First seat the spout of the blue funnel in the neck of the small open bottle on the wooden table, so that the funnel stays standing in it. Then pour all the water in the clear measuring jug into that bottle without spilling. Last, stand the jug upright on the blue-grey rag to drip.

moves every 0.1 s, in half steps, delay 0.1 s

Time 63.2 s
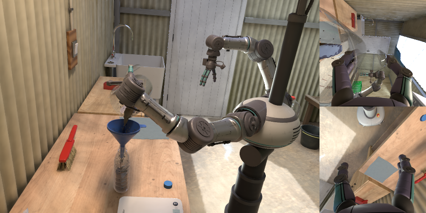C522 R562581533500600500432500427083t500450596i508549597m492549597e616545544 L481561461489502599502400502041t500526596i508473597m492474597e533588418

L496498476517500494500
L496498476517500494500
L496498478516500497500
L496500482512500498500
L498500488508500499500
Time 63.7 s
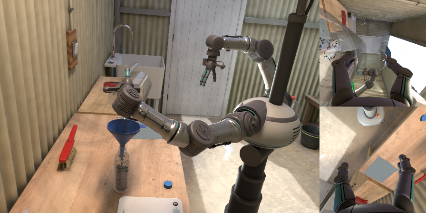C522 R562581533500600500432500427083t500450596i508549597m492549597e616545544 L480560455489488599498401488041t500526596i508473597m492474597e534590417

hold
hold
hold
hold
hold
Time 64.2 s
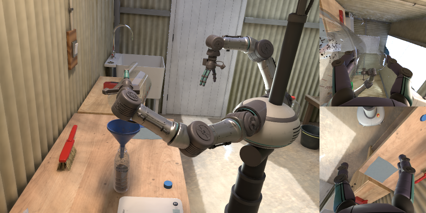C522 R562581533500600500432500427083t500450596i508549597m492549597e616545544 L479560454489486598498401486041t500526596i508473597m492474597e534591417

hold
hold
hold
hold
hold
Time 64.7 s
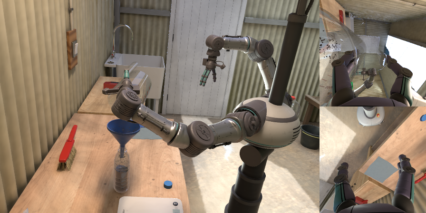C522 R562581533500600500432500427083t500450596i508549597m492549597e616545544 L479560454489486598498401486041t500526596i508473597m492474597e534591417

hold
hold
hold
hold
L503498509494500500500
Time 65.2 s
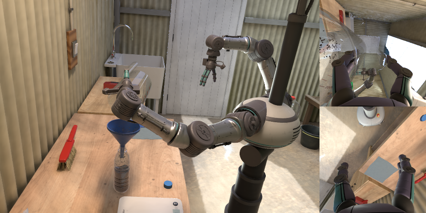C522 R562581533500600500432500427083t500450596i508549597m492549597e616545544 L479560454489486598498401486041t500526596i508473597m492474597e534591417

L506498523485500501500
L512496540474500505500
L517496553464500506500
L518496564457500509500
L520498569455504512500
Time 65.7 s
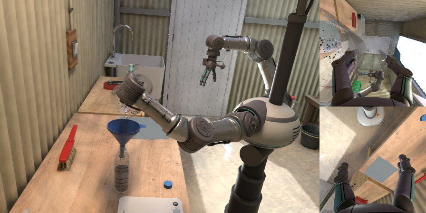C522 R562581533500600500432500427083t500450596i508549597m492549597e616545544 L482560464489508599501400508041t500526596i508473597m492474597e533588418

L524504574460512512500
L527510582462522513500
L529520587467532514500e482464545
L533528592471538514500
L533536592474540516500
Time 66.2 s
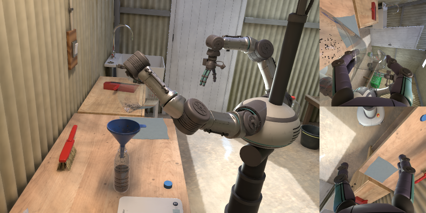C522 R562581533500600500432500427083t500450596i508549597m492549597e616545544 L489564486504542591519411541041t500526596i508473597m492474597e530577426

L534540590474542518500
L533546588476542521500
L534552585476542523500
L533558582479542524500
L532562578481540526500
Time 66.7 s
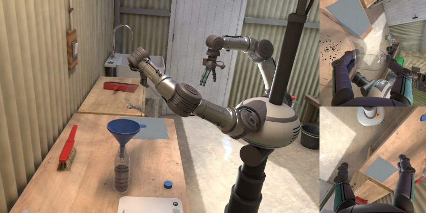C522 R562581533500600500432500427083t500450596i508549597m492549597e616545544 L498577509526565572552428546041t500526596i508473597m492474597e526571442

L532566573482540527500
L532568572483542529500e494508566
L531570570485544531500
L530574568488544532500
L530574568493544534500
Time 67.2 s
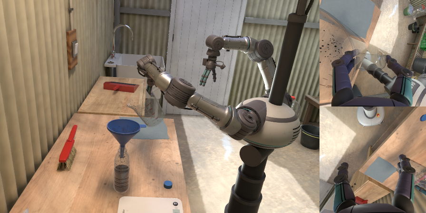C522 R562581533500600500432500427083t500450596i508549597m492549597e616545544 L507597529530582549584453528041t500526596i508473597m492474597e524571460

L528574568496544535500
L526576567498544537500
L523578566500544536500
L521578565502544535500
L520578563506542534500
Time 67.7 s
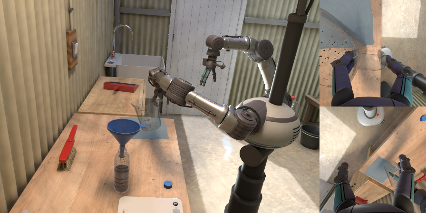C522 R562581533500600500432500427083t500450596i508549597m492549597e616545544 L514618547519591536598484490041t500526596i508473597m492474597e526576478

L517576555506536530500e515544548
L513570544507530525500
L508554529506520517500
L505538515503512509500
L502524506
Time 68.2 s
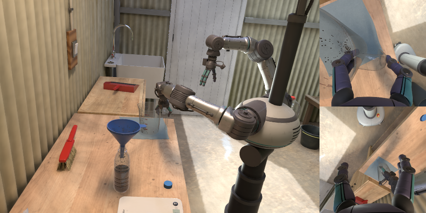C522 R562581533500600500432500427083t500450596i508549597m492549597e616545544 L517636559509593537593506463041t500526596i508473597m492474597e530586490

L500512500t500477494i500521495m500521494
L500504500t500492499i500507499m500508499
Lt500501500i500499500m500499500
hold
Li500499500m500499500
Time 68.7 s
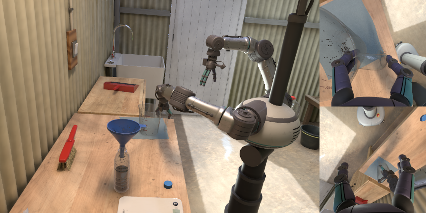C522 R562581533500600500432500427083t500450596i508549597m492549597e616545544 L517639560508593537592507462045t500528596i508472597m492473597e530588492

Lt500499500i500499500m500499500
Lt500502500i500497500m500497500
Lt500507500i500493500m500493500
Lt500509500i500493500m500493500
Lt500506500i500496500m500495500
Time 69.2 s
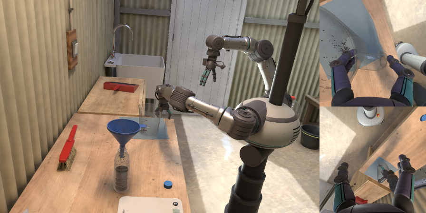C522 R562581533500600500432500427083t500450596i508549597m492549597e616545544 L517639560508593537592507462053t500532596i508467597m492468597e530588492

hold
hold
hold
hold
L501492497
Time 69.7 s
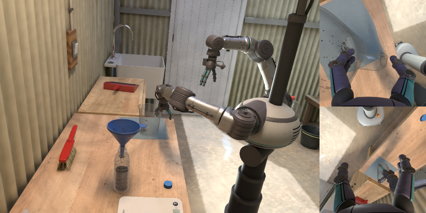C522 R562581533500600500432500427083t500450596i508549597m492549597e616545544 L517639560508593537592507462060t500536596i508465597m492465597e530588492

L501482496
L497468492
L497454491i500499500m500499500
L498438488t500504500i500496500m500495500
L499426485t500507500i500492500m500492500
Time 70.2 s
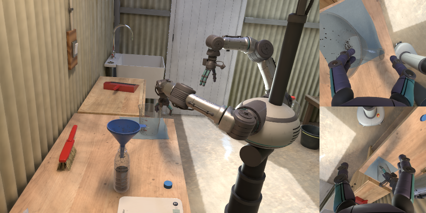C522 R562581533500600500432500427083t500450596i508549597m492549597e616545544 L517631558508593537592507462061t500536596i508465597m492465597e530584490

L497416484t500510500i500489500m500490500
L497414486t500509501i500490500m500490500
L499432490i500493500m500493500e506476492
L500456494t500504500e502488495
L501478496
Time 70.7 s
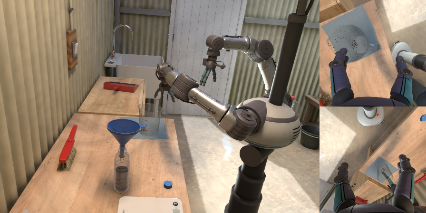C522 R562581533500600500432500427083t500450596i508549597m492549597e616545544 L516611555508593537592507462083t500548597i508451597m492451597e531575486

L499492498
hold
hold
hold
hold
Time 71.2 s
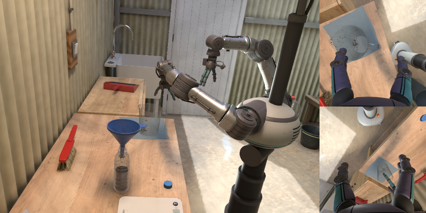C522 R562581533500600500432500427083t500450596i508549597m492549597e616545544 L516609554508593537592507462083t500550596i508451597m492451597e531574486

hold
hold
hold
hold
hold
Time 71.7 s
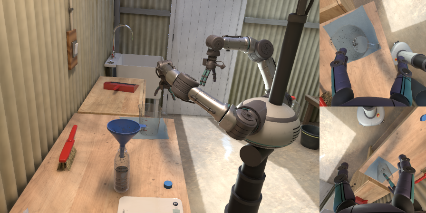C522 R562581533500600500432500427083t500450596i508549597m492549597e616545544 L516610554508593537592507462083t500550596i508451597m492451597e531574486

hold
hold
hold
hold
hold
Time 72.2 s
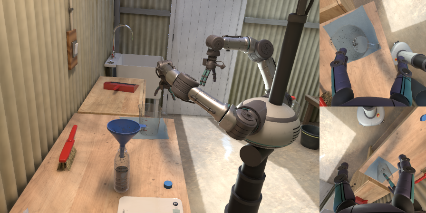C522 R562581533500600500432500427083t500450596i508549597m492549597e616545544 L516610554508593537592507462083t500550596i508451597m492451597e531574486

done
